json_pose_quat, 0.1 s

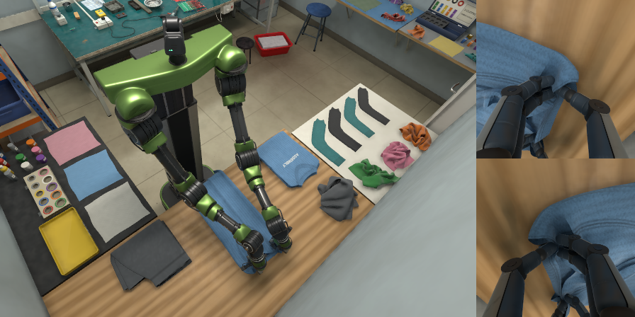R 715 -102 805, -4 0 -100, -99 14 4, 0, tips 0 -7 142, 12 8 144, -12 7 144. L 725 48 805, -4 -1 -100, 98 20 -5, 0, tips 0 7 142, 12 -10 145, -12 -7 144. Base. Camera 798 -391 2160, -38 39 -84, 63 77 7
{"right": {"position": [0.715, -0.102, 0.805], "rotation": [0.015, 0.656, -0.754, -0.016], "gripper": 0.000, "thumb": [0.000, -0.007, 0.142], "index": [0.012, 0.008, 0.144], "middle": [-0.012, 0.007, 0.144]}, "left": {"position": [0.725, 0.048, 0.805], "rotation": [0.015, -0.634, -0.773, 0.017], "gripper": 0.000, "thumb": [0.000, 0.007, 0.142], "index": [0.012, -0.010, 0.145], "middle": [-0.012, -0.007, 0.144]}, "base": [0.000, 0.000, 0.000]}

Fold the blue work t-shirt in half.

{"right": {"position": [0.696, -0.104, 0.826], "rotation": [0.020, 0.663, -0.749, -0.017], "thumb": [0.000, 0.009, 0.134], "index": [0.012, -0.004, 0.139], "middle": [-0.012, -0.004, 0.139]}, "left": {"position": [0.706, 0.048, 0.827], "rotation": [0.019, -0.640, -0.768, 0.016], "thumb": [0.000, -0.008, 0.134], "index": [0.012, 0.005, 0.138], "middle": [-0.012, 0.003, 0.139]}}
